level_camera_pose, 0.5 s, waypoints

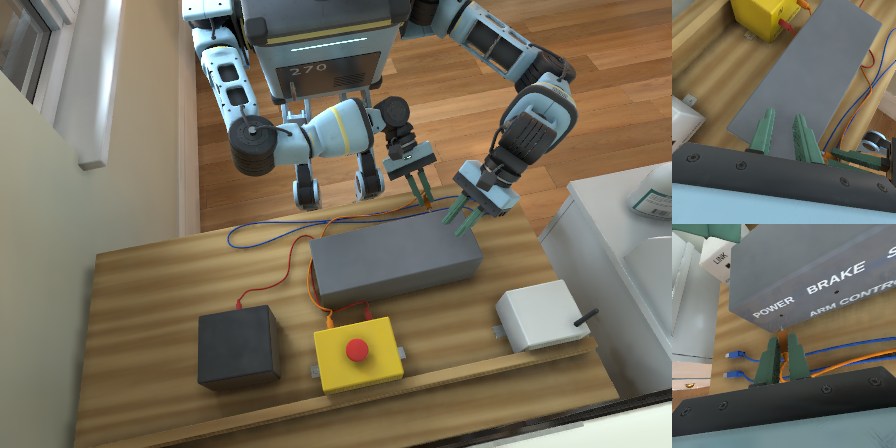R 158 803 538, 38 63 -68, -92 32 -22, 12. L 194 724 420, -49 80 -34, -57 0 82, 25. Base. Camera 869, -5 86 51, 100 6 0
R539701384538563432408532478012 L548681355451580466443500582025 B500500500

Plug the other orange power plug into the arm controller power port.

R540704384539563432408533478000 B500500501
